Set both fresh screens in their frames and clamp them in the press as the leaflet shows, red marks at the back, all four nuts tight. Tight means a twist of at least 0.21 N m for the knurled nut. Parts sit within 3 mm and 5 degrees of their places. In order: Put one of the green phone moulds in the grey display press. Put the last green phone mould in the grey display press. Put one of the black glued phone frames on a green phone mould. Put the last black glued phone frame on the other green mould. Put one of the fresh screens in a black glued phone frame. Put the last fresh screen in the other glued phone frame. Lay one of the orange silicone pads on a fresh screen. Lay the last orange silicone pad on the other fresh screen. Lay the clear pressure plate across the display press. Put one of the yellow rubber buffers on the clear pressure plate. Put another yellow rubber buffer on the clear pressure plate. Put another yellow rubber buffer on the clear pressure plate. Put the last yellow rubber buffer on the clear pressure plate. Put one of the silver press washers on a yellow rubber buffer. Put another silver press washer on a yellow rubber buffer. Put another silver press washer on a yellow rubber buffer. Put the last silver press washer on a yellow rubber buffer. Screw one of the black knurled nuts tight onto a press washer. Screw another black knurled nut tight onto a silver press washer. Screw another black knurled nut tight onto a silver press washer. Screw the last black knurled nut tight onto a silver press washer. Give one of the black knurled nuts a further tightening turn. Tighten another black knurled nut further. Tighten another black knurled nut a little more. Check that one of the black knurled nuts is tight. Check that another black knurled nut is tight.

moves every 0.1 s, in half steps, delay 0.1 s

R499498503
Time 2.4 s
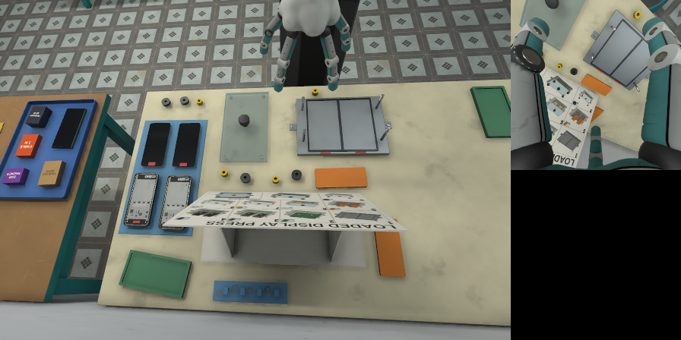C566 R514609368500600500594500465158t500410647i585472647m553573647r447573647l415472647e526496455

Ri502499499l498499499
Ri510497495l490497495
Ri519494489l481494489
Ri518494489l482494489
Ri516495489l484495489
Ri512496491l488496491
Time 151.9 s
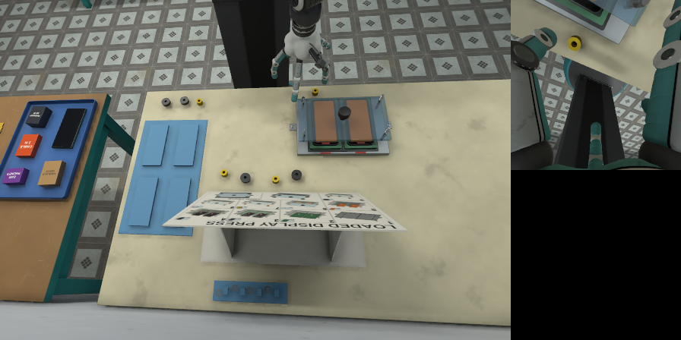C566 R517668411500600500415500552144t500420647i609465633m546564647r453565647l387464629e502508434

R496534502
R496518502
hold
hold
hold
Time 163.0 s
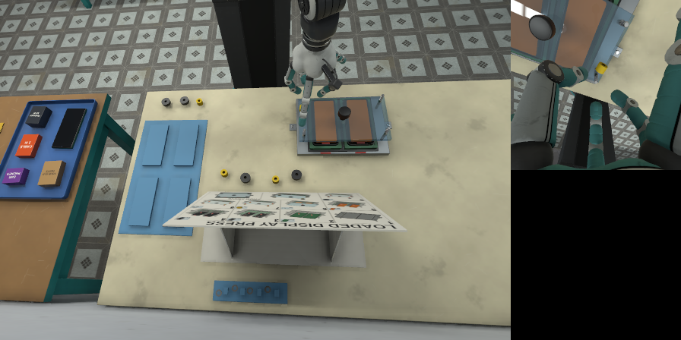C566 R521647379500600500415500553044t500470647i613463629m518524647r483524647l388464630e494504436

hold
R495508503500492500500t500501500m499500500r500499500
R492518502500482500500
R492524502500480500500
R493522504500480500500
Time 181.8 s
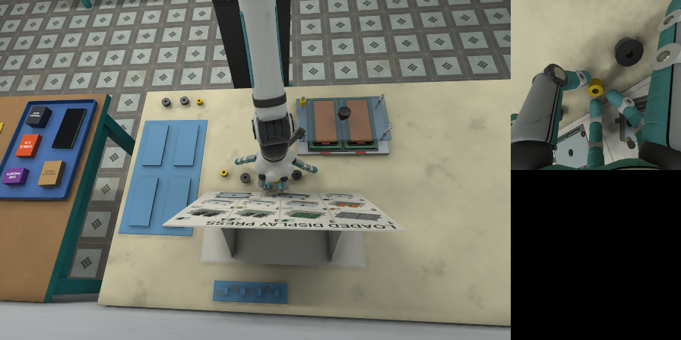C566 R496680327499600494488494401032t500476647i605466636m514520646r486519647l388463629e487540398

hold
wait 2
Rt500504500i508497493m498497500r502497500
Rt500507500m496495500r504494500
Rt500510500m495492500r506492500
Rt500505500m497496500r503496500
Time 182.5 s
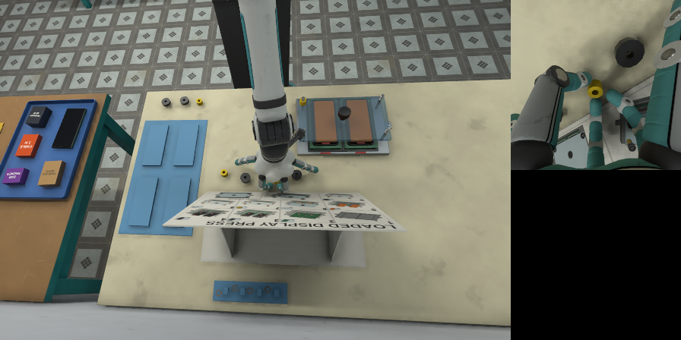C566 R496680327499600494488494401024t500481647i611464631m512517647r488516647l388463629e487540398

Rt500505500m497496500r503496500
Rt500502499m499498499r502498499
Rt500506497i498501501m497496497r503496497l503501503
Rt500509494i495502505m496494495r505493495l505502505
Ri494502505m495494496l506502505
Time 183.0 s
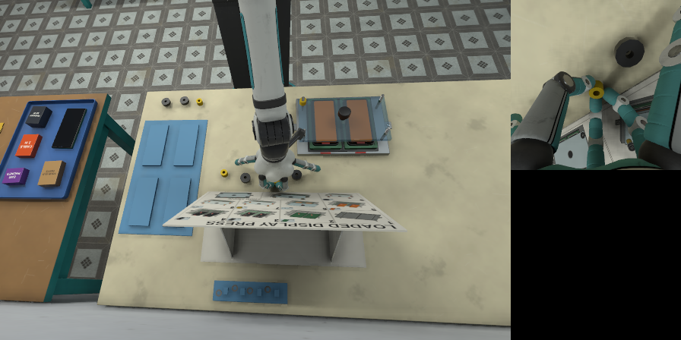C566 R496680327499600494488494401015t500486647i611464631m510513646r491512647l390464631e487540398

Ri494502505l506502505
Ri492502506l506502505
Ri495501504l506502505
Rl506502504
R499492503t500507496l506502504
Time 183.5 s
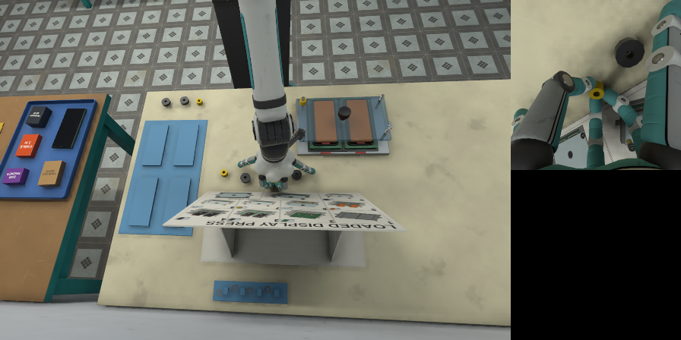C566 R496680327499600494488494401015t500486646i599468641m510513646r491512647l399467639e487540398

R501480506r505494496l505502503
R504466512l506502504
R510456519
R519448531500502500500
R527444542500504500500
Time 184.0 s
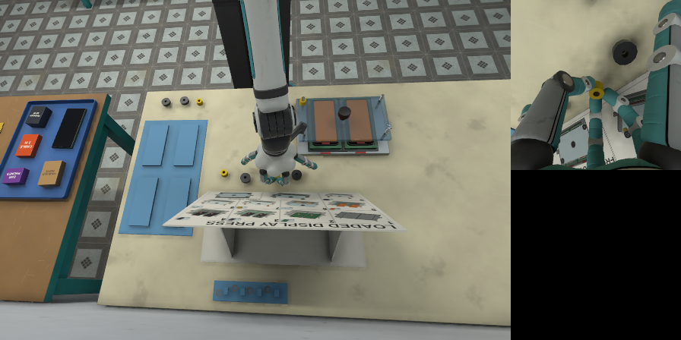C566 R499671331499600494488494401015t500486646i600467640m509513646r491512646l406470643e488532403

R534442552500504500500
R540444562500506500500
R545450567502506499500
R546458569502506499500
R541470564
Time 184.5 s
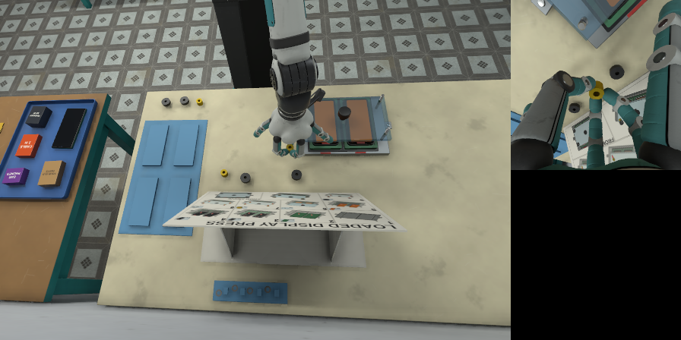C566 R509658346499600494483494402015t500486646i600467640m509513646r491512646l407470644e493518417

R535482558502504499500
R528498544502504499500
R517512527
R508514514
R501506506
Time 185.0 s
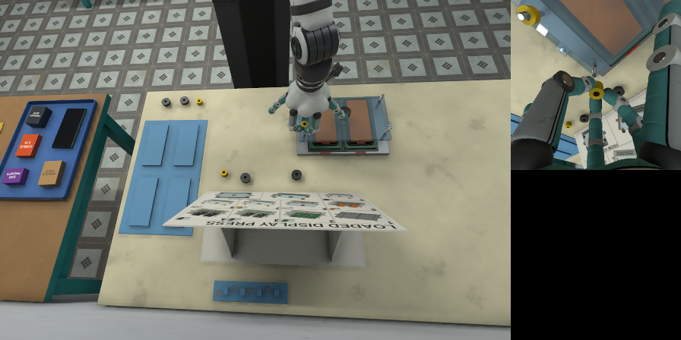C566 R517657357499600494480494402015t500486646i600467640m509513646r491512646l407470644e496515421

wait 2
R498498501
hold
R498500501
R498506501
R497512504
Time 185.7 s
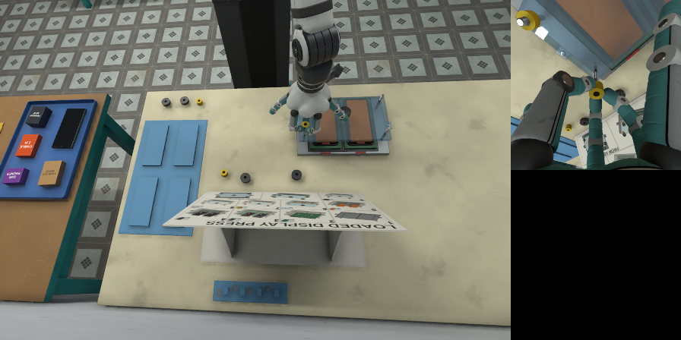C566 R517658358499600495480495402015t500486646i600467640m509513646r491512646l407470644e496515420

R497516504
R499516503
R498516501
R498518501
R496516502
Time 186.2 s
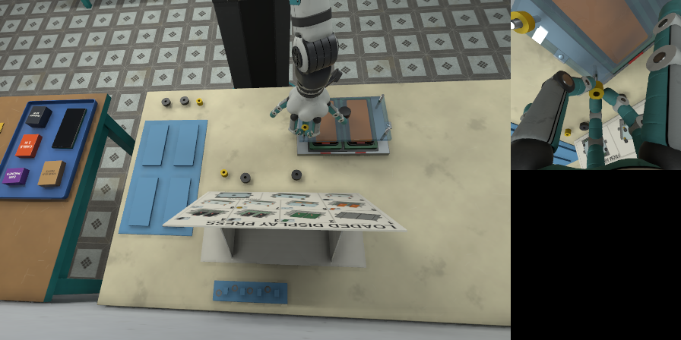C566 R517663358499600495480495402015t500486646i600467640m509513646r491512646l407470644e497518417

R499514503
R499510503
R499506503
R496504502
R496506502
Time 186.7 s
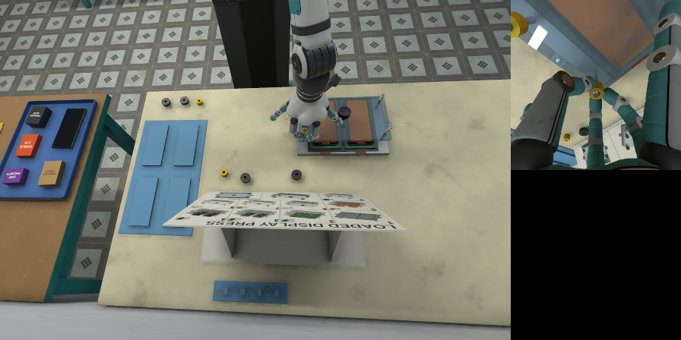C566 R517666358499600495480494402015t500486646i600467640m509513646r491512646l407470644e498520416

R498506501
R499506503
R499502503
hold
hold
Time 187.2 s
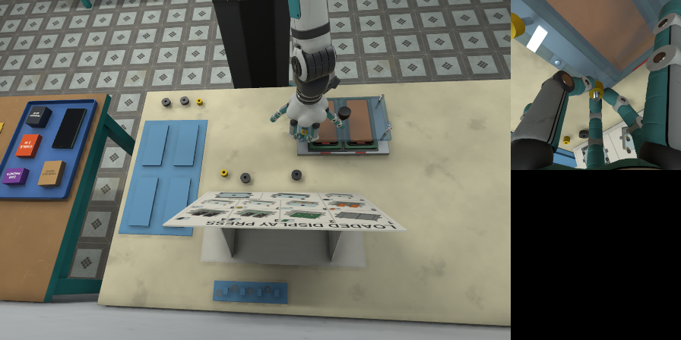C566 R517668358499600495480495402015t500486646i600467640m510513646r491512646l407470644e498521415

Rt500505497m497496497r504496497
R498496501t500502499m499499499r502499499
Rt500499500m500501500r500501500
R498492501m500501500
R496482500t500499500m500501500r499501500
R488474499m501501500
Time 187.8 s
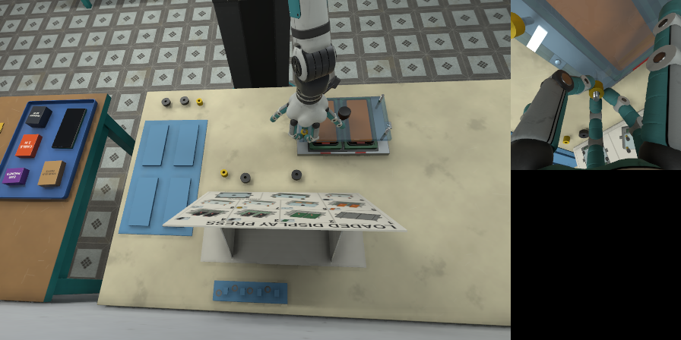C566 R517667358499600495480495402018t500484646i600467640m510514646r490513647l407470644e498520416

R465476489500502500500t500497500m502502500r498502500
R438484477502504499500t500493499i504499497m504505500r496506500l494498496
R417492467502504499500t500488499i508498493m506508500r494508500l490497493
R406502464502504499500t500489500m506508500r494509500l489496492
R403508463503504501500i506498495l489496491
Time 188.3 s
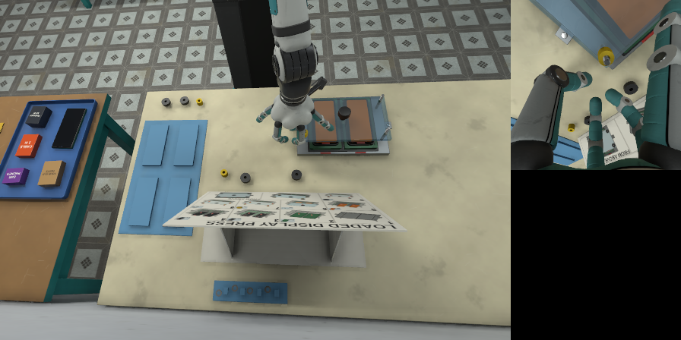C566 R500663351500600496477496403037t500472646i603467638m516521646r485520646l399467638e488519414

R403510463503504501500t500498500i505498496l490496492
R403512463503504501500l492497494
R403516463502504499500i509497492
R406518464502504499500i507498494l498500498
R410520467501504502500i504499496
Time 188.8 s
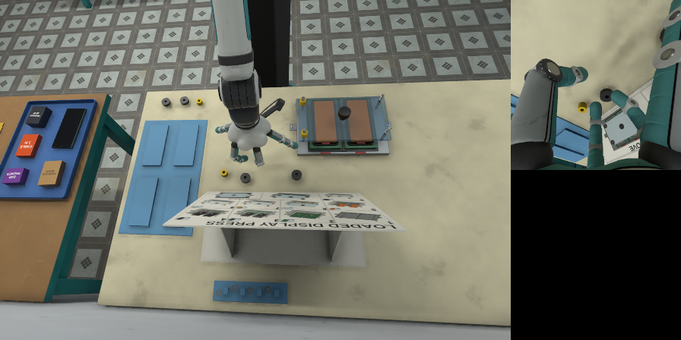C566 R477667341500600499474499403044t500470646i610464632m518524646r483524646l389463630e475526406

R421520472501504502500i502500498
R436520477i501500499
R455518483500502500500
R472516490l498499498
R485510497
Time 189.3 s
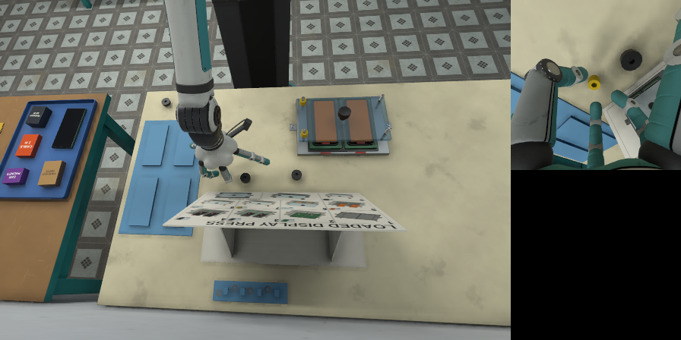C566 R459673334500600500472500404044t500470646i613464629m518524646r482524646l390465632e467534401

hold
Rl496499496
hold
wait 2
R501498502l497499497
hold
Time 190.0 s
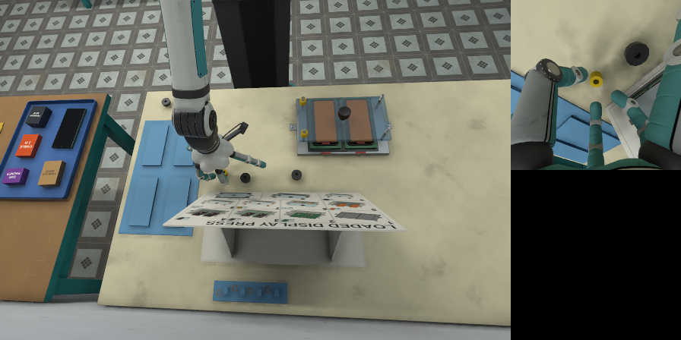C566 R458674333500600500472500404044t500470646i613464629m518524646r482524646l390464632e467534401

Rl496499496
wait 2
R500508500
R500518500
R498522501
R499520503500502500500
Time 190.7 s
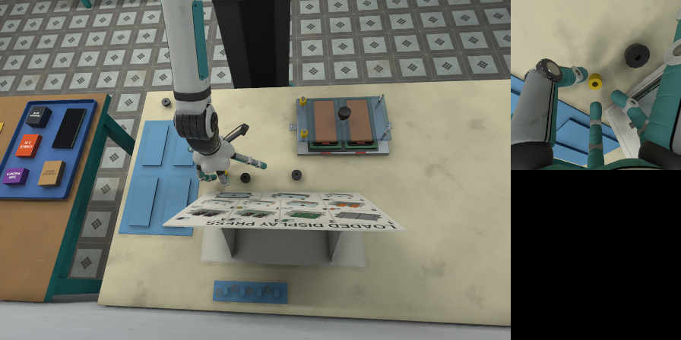C566 R459676333500600500472500404044t500470646i613464629m518524646r482524646l389464631e467537400

R499516503
R498510501
R498504501
hold
hold
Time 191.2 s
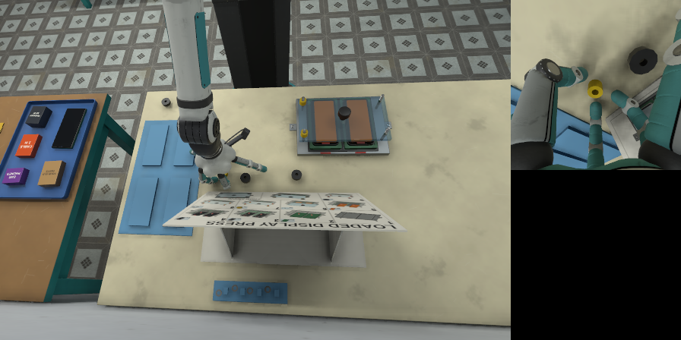C566 R459680333500600500471500404044t500470646i613464629m518524646r482524646l389464631e467539398

hold
Rt500502500m498498500r502497500l498499498
Rt500506500m496495500r504495500
Rt500509500m494493500r506492500
Rt500510500m493491500r507491500
Rt500511501m493490500r507491500
Rt500501500m499498499r501498499
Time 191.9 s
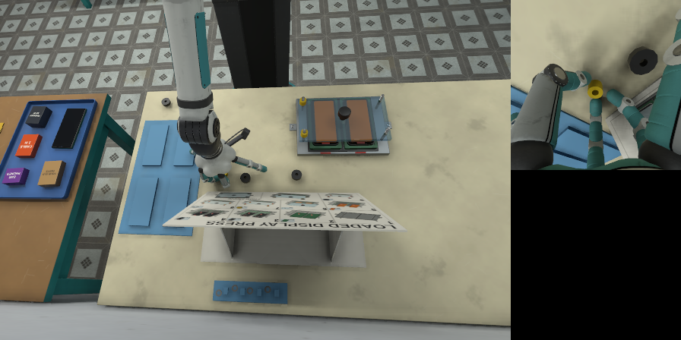C566 R459680333500600500471500404024t500480646i613464629m512517647r489516647l389464631e467539398

Rt500505497i497501503m497496497r503495497l501500500
Rt500502499i499500500m499499499r501498499l499499498
Rt500506499i498500502m497496499r503496499l499500499
Rt500508497i495501504m496494497r505494497l501500500
Rt500509496i494502505m495493497r506493496l504501503
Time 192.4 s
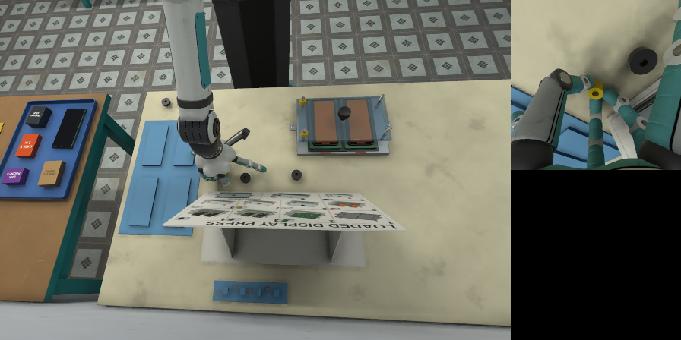C566 R459680333500600500471500404016t500484646i611464630m509513646r491512646l391465633e467539398

Ri494502505l505502504
Ri494502505l504501503
Ri494502505m495494496
Ri494502504l501500500
R501490502i494502504
